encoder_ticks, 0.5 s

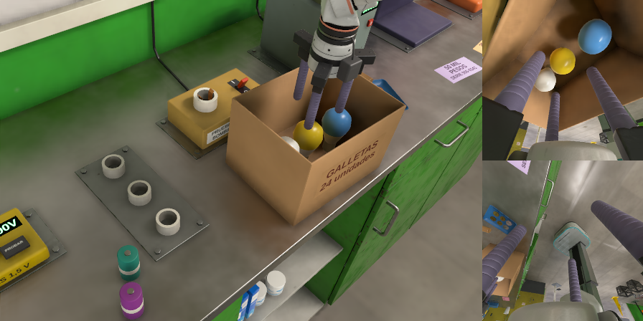R joints 148 -5 -34 86 46 -83 -12, 608 -440 1143, 0 0 -100, 0 -100 0, 116. L joints 145 -11 8 88 22 -64 12, 645 107 1030, 0 0 -100, -26 -97 0, 78. Torso joints 737. Camera 100 564 1595, 60 -35 -72, -41 -91 10
3730,1993,1661,3027,2573,1106,1910,116,3692,1928,2138,3054,2299,1316,2190,78,737

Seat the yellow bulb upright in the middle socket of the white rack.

3731,1993,1661,3028,2573,1106,1910,116,3675,1925,2137,3062,2289,1352,2177,78,737
